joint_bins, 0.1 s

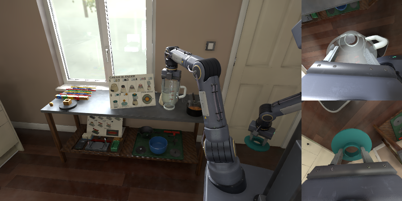R joints -34 31 10 123 -49 47 108, 342 -34 149, 23 -12 -97, 46 89 0, 55. L joints -3 18 -43 63 -4 91 137, 414 498 367, 0 0 -100, -9 -100 0, 80. Torso joints 431. Base. Camera -546 320 811, 84 27 -48, 31 -95 0

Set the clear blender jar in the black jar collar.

128 128 128 128 128 128 128 104 128 128 128 128 128 128 128 194 128 129 126 128
